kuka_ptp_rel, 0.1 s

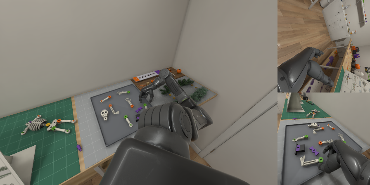R joints -39 39 69 94 98 -95 -35, 151 -550 42, -6 45 -89, 99 13 0, 25, tips 15 19 124, 15 74 125, 7 43 74, -10 40 66, -21 39 59. L joints -19 33 38 111 21 -44 137, 403 608 103, 100 0 -6, 3 -82 57, 96, tips 15 12 123, 21 -106 124, 4 -106 125, -13 -107 122, -28 -104 102. Torso joints 317. Base. Head -69 41. Camera 29 -79 554, 25 -70 -66, -93 -36 2

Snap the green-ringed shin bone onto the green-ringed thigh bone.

R: PTP_REL {A1 -0.05, A2 -1.15, A3 0.20, A4 0.80, A5 -0.79, A6 1.17, A7 1.27}
R: GRIP(24.7)
